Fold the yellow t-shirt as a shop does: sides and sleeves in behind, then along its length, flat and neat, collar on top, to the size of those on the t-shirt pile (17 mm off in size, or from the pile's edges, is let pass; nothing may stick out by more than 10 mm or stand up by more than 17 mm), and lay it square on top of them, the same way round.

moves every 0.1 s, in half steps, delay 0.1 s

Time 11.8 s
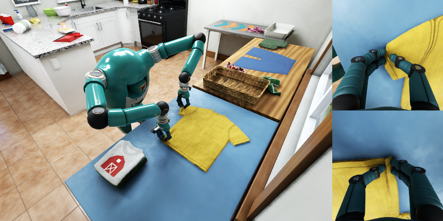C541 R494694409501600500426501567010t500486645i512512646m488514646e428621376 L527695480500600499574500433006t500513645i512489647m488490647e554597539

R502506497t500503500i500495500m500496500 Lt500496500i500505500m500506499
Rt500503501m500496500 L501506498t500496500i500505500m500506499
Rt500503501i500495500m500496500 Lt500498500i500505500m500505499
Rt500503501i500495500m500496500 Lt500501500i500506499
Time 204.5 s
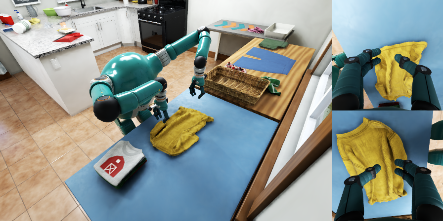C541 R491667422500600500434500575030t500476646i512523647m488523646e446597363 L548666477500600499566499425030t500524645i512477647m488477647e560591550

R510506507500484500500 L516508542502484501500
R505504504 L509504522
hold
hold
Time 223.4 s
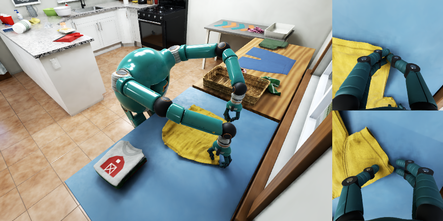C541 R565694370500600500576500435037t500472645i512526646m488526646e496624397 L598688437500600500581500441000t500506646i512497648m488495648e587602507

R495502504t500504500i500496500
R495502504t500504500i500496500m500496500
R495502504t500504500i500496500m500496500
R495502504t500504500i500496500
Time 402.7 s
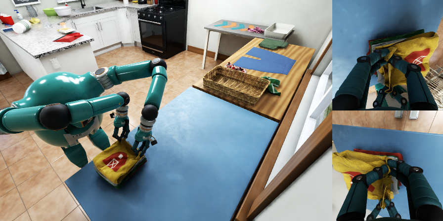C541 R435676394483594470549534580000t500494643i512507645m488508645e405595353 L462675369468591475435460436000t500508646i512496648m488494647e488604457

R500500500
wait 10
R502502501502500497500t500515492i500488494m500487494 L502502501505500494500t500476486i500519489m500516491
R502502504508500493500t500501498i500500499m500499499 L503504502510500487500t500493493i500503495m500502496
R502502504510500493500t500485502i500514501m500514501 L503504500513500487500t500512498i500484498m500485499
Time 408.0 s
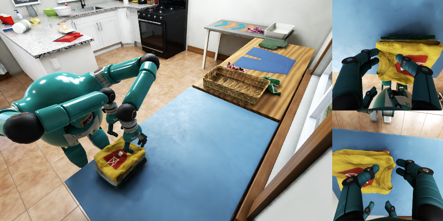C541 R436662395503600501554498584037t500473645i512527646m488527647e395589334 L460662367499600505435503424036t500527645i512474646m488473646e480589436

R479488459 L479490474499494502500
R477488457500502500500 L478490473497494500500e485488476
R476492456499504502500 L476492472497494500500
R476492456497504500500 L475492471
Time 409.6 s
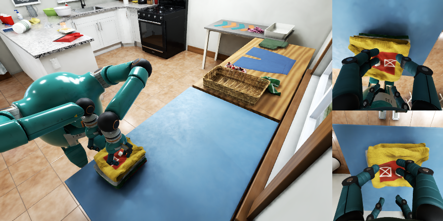C541 R422659371503600498558500581037t500473645i512527646m488527647e375586314 L447660350497600502442500419036t500527645i512474646m488473646e472587420

R488516486 L485520486
R490518487 L487522487500500503500
R491518488498500499500 L490522487
R494520491500500497500 L490524490502500501500
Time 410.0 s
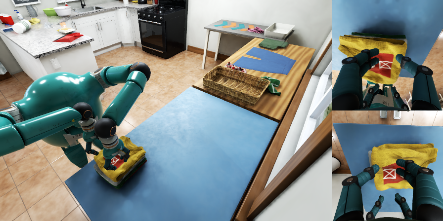C541 R420663368503600497558500581037t500473645i512527646m488527647e373587312 L444664347496600503442500419036t500527645i512474646m488473646e470590416

R495522494 L492526494
R494524495 L494526495
R497524498501500498500 L496526495501500498500
R500524497 L498524496e493506487
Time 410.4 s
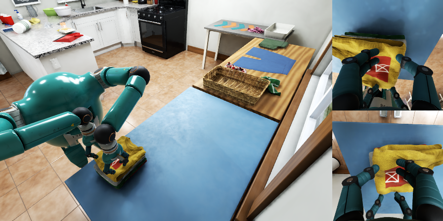C541 R419667366505600497558499581037t500473645i512527646m488527647e372590310 L442670346496600504442501419036t500527645i512474646m488473646e470593414

R497522498501500498500 L498520499501500498500
R496520499 L498518499
R497518500503500500500 L498516499501500498500
R498518499e501506498 L498514499
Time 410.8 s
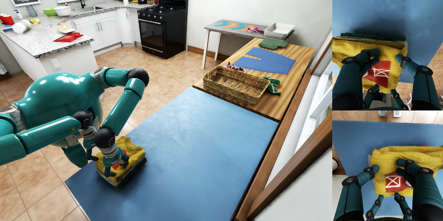C541 R418672366506600498558498581037t500473645i512527646m488527647e372593309 L442674345497600505442502419036t500527645i512474646m488473646e469594411

R498518499501500498500 L500512500503500500500
R497514500 L500508500
R497512500 L500508500
R500506500 Lt500501500
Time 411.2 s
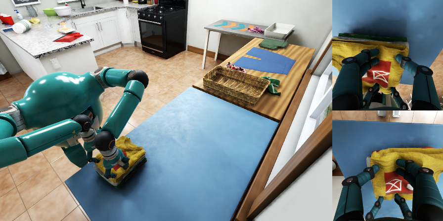C541 R418675366506600499558497581037t500473645i512527646m488527647e372594308 L441676345497600506442503419036t500527645i512474646m488473646e468595410

R500504500
Rt500500501
hold
Ri500500501 L500502500
R500504500t500499500 L500504500
R500508500 L500506500
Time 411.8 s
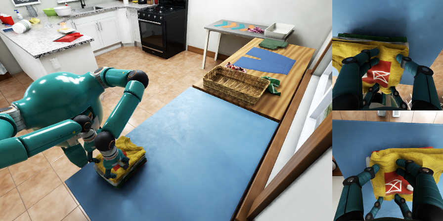C541 R418676366506600499559497581036t500473646i512526646m488527647e372595308 L441676345497600506442503419037t500528645i512474646m488473646e468596410

R500508497 L501506498499500502500
R499506494 Li500499501
R498506493 L501504496500502500500t500500501
R497506490500502500500 L499502494
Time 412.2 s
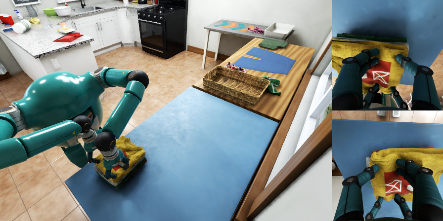C541 R418676365507600500558496581037t500472645i512526647m488527646e372595308 L441677345497600505442502419037t500527645i512474647m488473646e468596410

R496504489 L500502493500502500500
R496504489499502502500 L500502493
R499506489499502502500m500499500 L500504493500502500500t500502501m500500501
R499506489499502502500i500499500 L500504493
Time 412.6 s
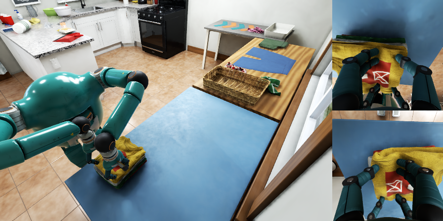C541 R418676364507600500559496580038t500472645i512528647m488527647e370595307 L441677344497600505441502420036t500526646i512473647m488473646e468597409

R499504489499502502500 L500502493500502500500t500503500i500500499
R499504489499502502500 L500502493m500501500
R497504490i500498499 L502504494500502500500
R497504490499502502500i500497499 L501502496
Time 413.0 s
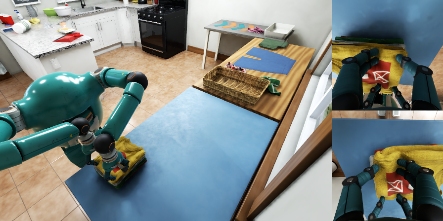C541 R417676362507600500560496580038t500472645i512528647m488527647e369595306 L441677343497600505440502420037t500528646i512473646m488473647e467597408

L500502497
Ri500497500m500498500
Ri500497500
Li500501500m500501499
Ri500497500
hold
hold
Ri500497500
Lt500501500
Lt500501500
Lt500499500
Lt500499500
Lm500500501
hold
Lt500501500
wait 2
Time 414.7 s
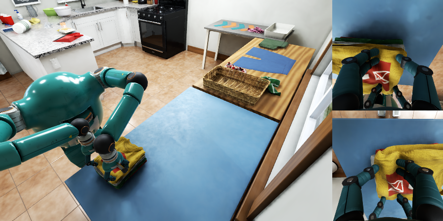C541 R417676362506600500561496579037t500472646i512526647m488526647e369596306 L441677342497600505439502421037t500527646i512474646m488473647e467597408

Lm500499500
hold
hold
hold
Lt500500501
Ri500498500
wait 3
Rm500499500
hold
Lt500501500
hold
Lm500500499
hold
hold
Lt500501499
hold
Lm500499501
Rm500499499
Lt500497500i500502500m500502500
Lt500493499i500505499m500505499
Lt500491498i500507498m500506498
R500504497 Lt500493499i500505499m500505499
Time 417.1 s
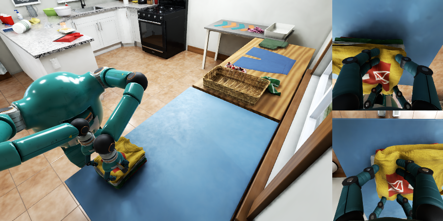C541 R417676362506600500561496579037t500472646i512526647m488526646e369596306 L441677342497600505439502421032t500525644i512476646m488476646e467597408

Lt500497500
Rm500500501 Li500501501m500501501
Lt500501501
Li500500501
Lt500501501
R498496496 L501494498t500501501
R498486496497500500500 L500484497
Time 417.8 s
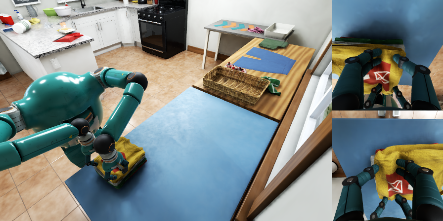C541 R417676362506600500561496579037t500472646i512526647m488526647e369596306 L441677342497600505439502421025t500521644i512479646m488479646e467597408

R500476497496500502500 L498474499
R500470500 L500468500497500500500
R502468501i500501500 L502466501497498500500t500502500i500498500m500499500
R502466504499498502500 L500466503t500506500i500494500m500495500
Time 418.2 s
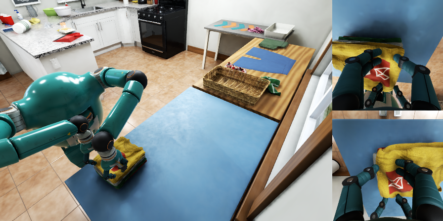C541 R417672361505600499561498579036t500472646i512525647m488526647e368593306 L441672342497600505439502421025t500522645i512479646m488479646e467595409

R504466505499496502500e500474513 L501466506499498502500
R504468508497496500500i500501500e502472514 L502466507499496502500
R504470511e503482510 L502470507
R504474511499498502500 L502474507500498500500
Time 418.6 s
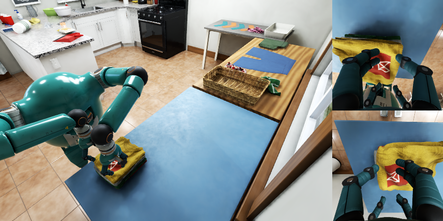C541 R417665362505600497559499581037t500472646i512526647m488526647e367588308 L442665343496600503441500419036t500527645i512474646m488475646e468591412

R502486507 L501486506
L500494503
hold
hold
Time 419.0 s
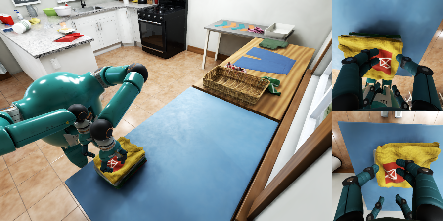C541 R418661364504600497558500581037t500472646i512526647m488526647e368587310 L442661344496600503442500419037t500527645i512473646m488474646e468589413

R496504492 L494504495
R491510486 L486510489
R488514483498500499500 L481516485500500503500
R488516483 L480518487
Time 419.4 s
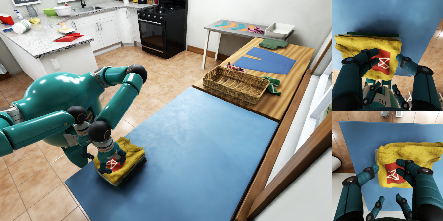C541 R416663362505600496558500581037t500472646i512526647m488526647e366588308 L439663342495600504442500419037t500528645i512473646m488474646e467591411

R489516484 L483518489
R489516484 L486518489
R491518488498500499500 L489520491502500501500
R493520492 L493522492
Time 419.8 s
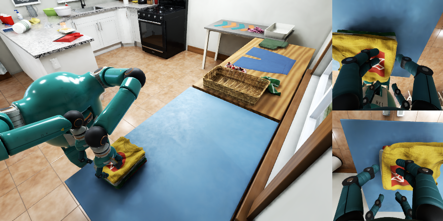C541 R414666358505600496558501581037t500472646i512526647m488526647e364590306 L436667340495600504442500419037t500528645i512473646m488474646e465593408

R495520496 L496522495499500502500
R495518496499500502500 L498522496496500502500
R495518496 L498520496
R495518496497500500500 L498518496
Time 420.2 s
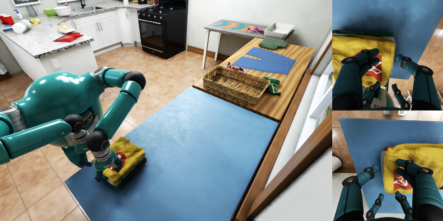C541 R414670358505600495558501581037t500472646i512526647m488526647e364591305 L435671339493600503442498419037t500528645i512473646m488474646e465595407

R494518495 L496516495499500502500
R494516495499500502500 L497516498
R494516495e502502501 L497514498
R495514496499500502500 L497512498e498502499
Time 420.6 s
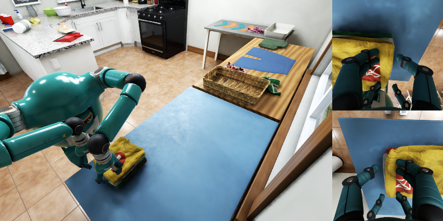C541 R412674357504600494558503581037t500472646i512526647m488526647e364593304 L435675339493600502442498419037t500528645i512473646m488474646e465597406

R495512496 L500510497499500502500e498500499
R495510496 L500508497
R497508498
hold
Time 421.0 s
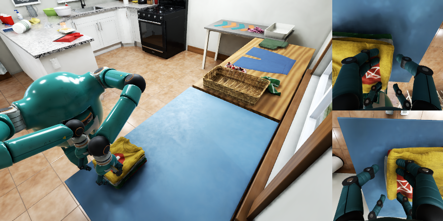C541 R411676356504600493558503581037t500472646i512526647m488526647e364594304 L435677338492600502442497419037t500528645i512473646m488474646e465598406

Lm500500501
R498502499m500501500 Li500501501
R498500499 L500500500
R498490499 L500490500
R498480499 L498478499
R496472499m500500499 L491470496
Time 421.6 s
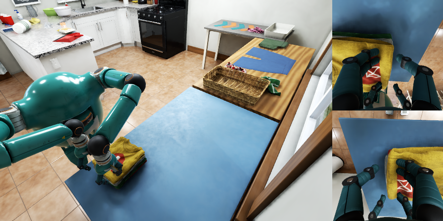C541 R411674356504600493559503581037t500472646i512526647m488527647e363593304 L434674338492600502442497419037t500528645i512474647m488474647e465597406

R492470497 L483470492
R489482494m500499500 L479482489i500500499
R486500495 L479500489
R490518497 L483520489
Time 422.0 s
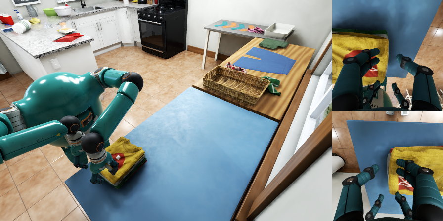C541 R409670355504600493558503581037t500472646i512526647m488527646e361591304 L431670336492600502442497419036t500528645i512474647m488474647e463595405

R494532498 L488532493
R497536498 L494536498
R498530499 L498528499
R499516502 L500516500
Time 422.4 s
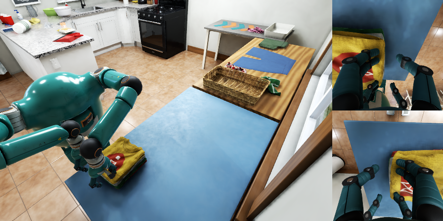C541 R408676354504600493558503581037t500472646i512526646m488526647e361594303 L429677335492600502442497419036t500528645i512474646m488474647e462598402

L500508500
Ri500502501m500501500 Li500499501m500499500
hold
Ri500503501m500502501
Lm500499500
Ri500504502m500502501 Li500498501
Rm500502501 Li500498502
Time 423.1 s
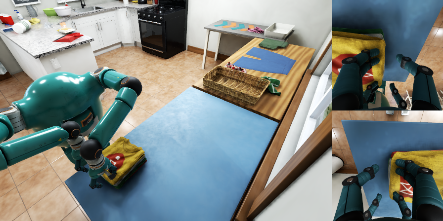C541 R408677354505600494559503581036t500472646i512525646m488526646e361595302 L429677335492600502442497419036t500528645i512474646m488474646e461599401

hold
R498504499i500504502m500503501 L502498501m500499500
R498494499 L503484500
R498484499 L506470499
R500478500i500503501e497478508 L508460499
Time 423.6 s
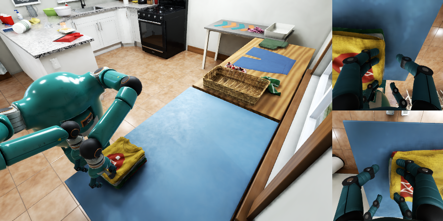C541 R408676354504600494559503581038t500472646i512527647m488527647e361594302 L429675335492600502442497419037t500528645i512473648m488473646e461599402

R504476498m500499500e497480508 L513458503i500500499
R510480493i500499499 L521458506i500501499
R515486487i500498499 L527462511
R520490480 L535464517
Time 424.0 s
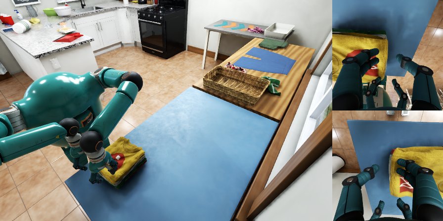C541 R409671353504600493558503581039t500472646i512528648m488527647e360591303 L432666336492600502442497419037t500528645i512473647m488473646e462595404

R521494479 L543468523
R523500480 L546474525e522482534
R523504480 L548480526
R524508478 L546486525
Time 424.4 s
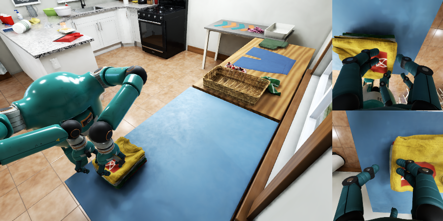C541 R414670349504600493558503581038t500472646i512527647m488527647e359592303 L441660340492600501442496419037t500528645i512473647m488473646e467591411

R521514483 L539494522
R513514490
R505516496 L506500502
R501520498
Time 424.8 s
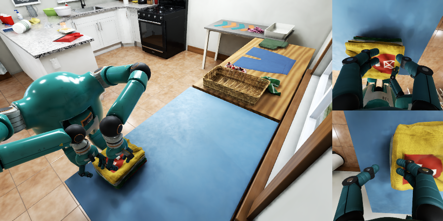C541 R418673346504600494558503581038t500472646i512527647m488527647e361594303 L448658344492600501441496419037t500528645i512473647m488473646e471590416

R501522498
R500520500
R500516500
R498510499
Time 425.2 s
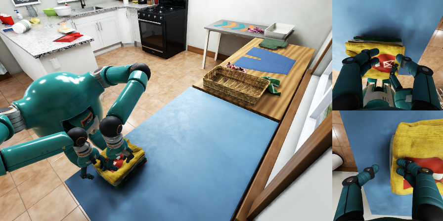C541 R418677346504600493558503581038t500472646i512527647m488527647e362596302 L448658344492600502442497419037t500528645i512473647m488473646e470590416

hold
R498506499499500502500 L500500500
Rm500500499
hold
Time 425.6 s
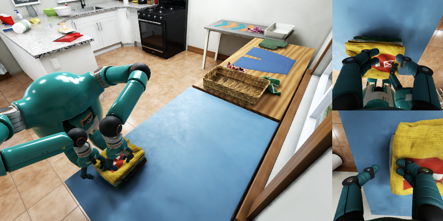C541 R418677346504600494558503581037t500472646i512526646m488526647e362596302 L448658344492600502442497419037t500528645i512473647m488473646e470590416

R498500499
R498488499
R498474499
R499464502m500500501
R498460506
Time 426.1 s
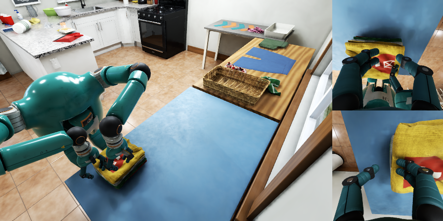C541 R418674346504600493558503581037t500472646i512527647m488526646e361595302 L448658344492600502442497419037t500528645i512473647m488473646e470590416

R499460514e497470510
R499462522
R501464531
R502468537
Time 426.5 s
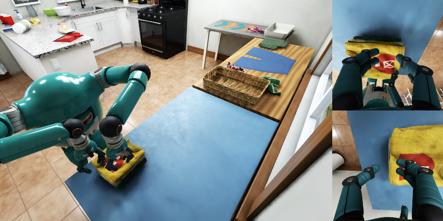C541 R417666348504600493558504581038t500472646i512527647m488527647e361590304 L448658344492600502442497419037t500528645i512473647m488473646e471590416

R504472541
R502476544
R504480544
R503488535
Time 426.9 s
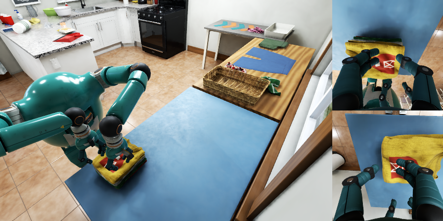C541 R418660357504600493558504581038t500472646i512527647m488527647e365586308 L448658344492600502442497419037t500528645i512473647m488473646e471590416

R501494518
hold
hold
R492504507501496498500
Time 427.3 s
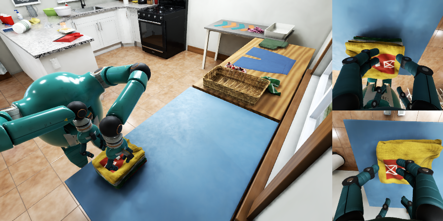C541 R418658362503600493558504581038t500472646i512527647m488527647e368584310 L448658344492600502442497419037t500528645i512473647m488473646e471590416

R482506517503492500500
R476508522504490501500
R476510522503490502500
R476516522503488502500e502498501
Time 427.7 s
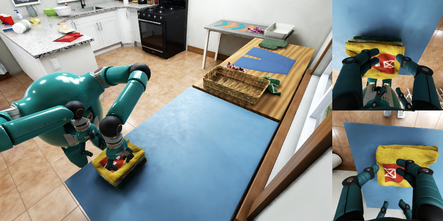C541 R415659365504600495554502584038t500472646i512527647m488527647e367585310 L448658344492600502442497419037t500528645i512473647m488473646e471590416

R476518522504486501500e503502502
R477520520504488501500
R478524519503488502500
R481532518503488502500
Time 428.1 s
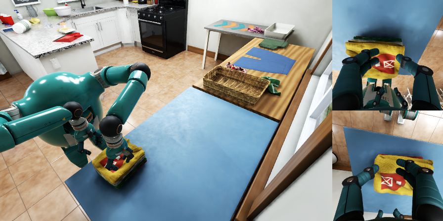C541 R410663369503600498547501589038t500472646i512527647m488527647e368586310 L448658344492600502442497419037t500528645i512473647m488473646e471590416

R482536517502490504500
R486538512502490504500
R491536508502490504500
R495536504
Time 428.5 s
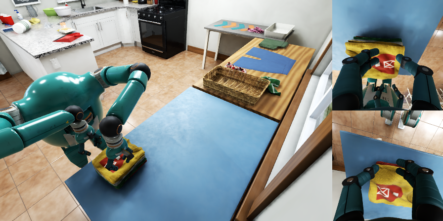C541 R406670373501600499539500592038t500472646i512527647m488527647e371590310 L448658344492600502442497419037t500528645i512473647m488473646e471590416

R500534500
R501530498
R501526498
R501516498
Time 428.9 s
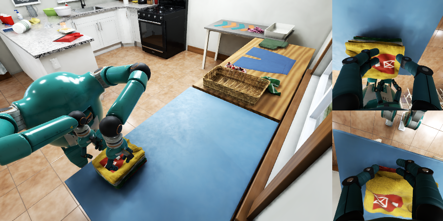C541 R405677373500600500537500593038t500472646i512527647m488527647e374595309 L448658344492600502442497419037t500528645i512473647m488473646e471590416

R504506498
R505500496
hold
R504500498
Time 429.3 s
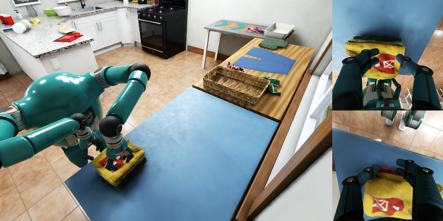C541 R406679373500600500537500593038t500472646i512527647m488527647e375596309 L448658344492600502442497419037t500528645i512473647m488473646e471590416

R505500496
R505500496e499492502
R505500496
hold
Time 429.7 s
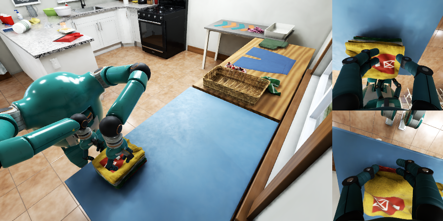C541 R407679372500600500537500593038t500472646i512527647m488527647e374596309 L448658344492600502442497419037t500528645i512473647m488473646e471590416

R502500497
R502500497
R505500496
hold
